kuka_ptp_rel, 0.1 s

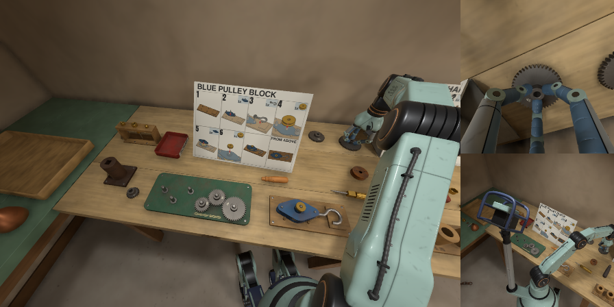R joints 44 46 53 9 73 -64, 461 -447 26, -1 0 -100, 95 30 -1, 19, tips 0 -18 145, 15 9 145, -15 9 145. Torso joints 114. Base. Camera 67 196 557, 62 -12 -78, -19 -98 0

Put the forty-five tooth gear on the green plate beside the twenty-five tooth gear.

PTP_REL {A1 0.10, A2 -0.30, A3 -0.66, A4 -0.03, A5 0.97, A6 0.05}
GRIP(3.7)
